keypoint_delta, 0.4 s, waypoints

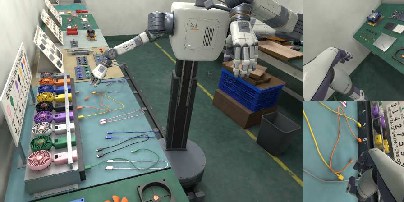R -319 727 1293, -40 91 9, -21 0 -98, 10, tips 18 29 106, 17 65 107, 6 43 74, -10 40 66, -22 39 60. L 277 293 691, 0 100 0, -4 0 100, 96, tips 15 12 123, 21 -106 124, 4 -106 125, -13 -107 122, -28 -104 102. Base. Camera 791, 3 54 84, 100 -5 0

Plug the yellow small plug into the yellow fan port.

R496520504500500497502500506t500502500i500498500m500500500r500500500l501500499 L500501499 B500500500
